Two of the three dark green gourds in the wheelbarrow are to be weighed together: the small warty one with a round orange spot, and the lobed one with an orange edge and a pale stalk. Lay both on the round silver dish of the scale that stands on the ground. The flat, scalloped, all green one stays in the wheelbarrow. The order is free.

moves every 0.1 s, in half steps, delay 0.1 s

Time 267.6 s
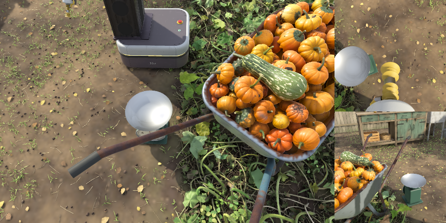C560 R386652456482576438403496524040e407621506

hold
R520500497500496500500
R547500492499488502500
R575500487497480500500
R595500484497474500500
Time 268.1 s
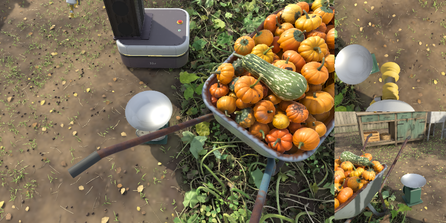C560 R394652454486576436401496517040e413622506

R608502479497470500500
R613502480497470500500
R614500481497470500500
R614500481497470500500
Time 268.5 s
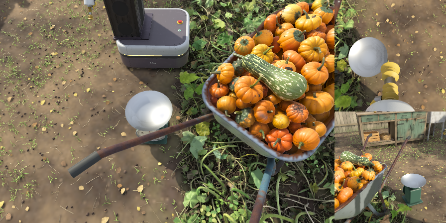C560 R417652450499575433400495496040e427622504

R616500479497468500500
R616502479497468500500
R614502481497468500500
R613500480497470500500
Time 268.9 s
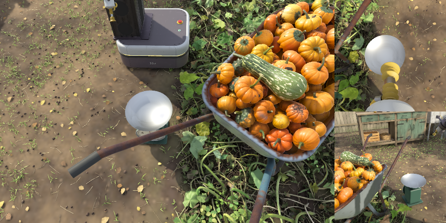C560 R441653445514573433404494474040e441623501

R613500480497470500500
R613500480497470500500
R614500481497468500500
R616500479497468500500
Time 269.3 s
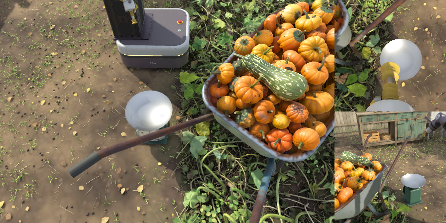C560 R464653441527572437412492454040e455624495

R614500478497468500500
R613500480497470500500
R614500481497470500500
R614500481497470500500
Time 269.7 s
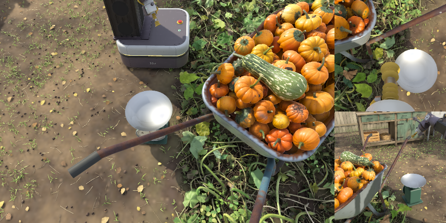C560 R488653436540572443424491436040e470624488

R614502478497468500500
R613502480497468500500
R614502481497470500500
R614500481497470500500
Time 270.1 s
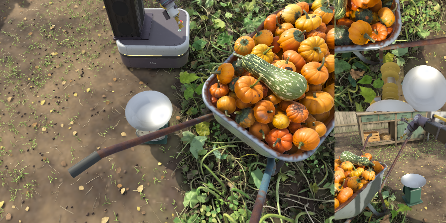C560 R512653432551571451440488421040e485624480

R613500480497470500500
R613500480498470499500
R614500481497468500500
R613500480497468500500
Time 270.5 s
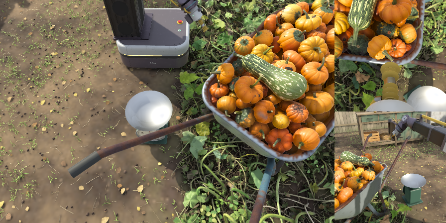C560 R536653427560570462459487410040e502624469

R613500480497470500500
R616500479497470500500
R614500481497470500500
R610502480497470500500
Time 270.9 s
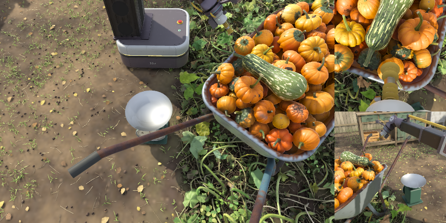C560 R559653423566570475480484403040e520624459

R599500482497474500500
R585500484499478502500
R557500489500484500500
R525500496
